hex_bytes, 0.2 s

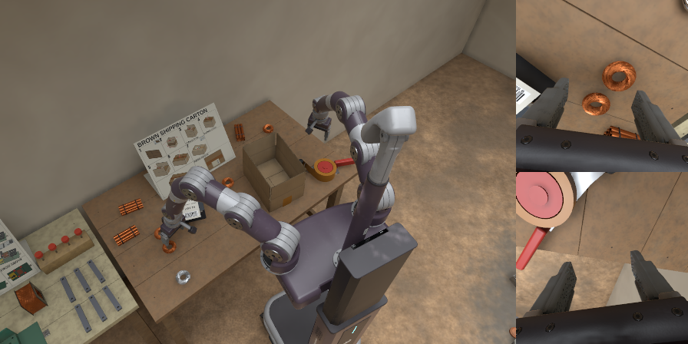R 272 1327 1273, 6 98 17, -89 -2 46, 72. L -362 1412 790, -18 98 8, -56 -4 -82, 83. Base. Camera 1494, -1 78 62, 100 1 0

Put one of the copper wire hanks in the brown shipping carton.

8008008008008008003BE7D68D986D8279DC5811DF800800800
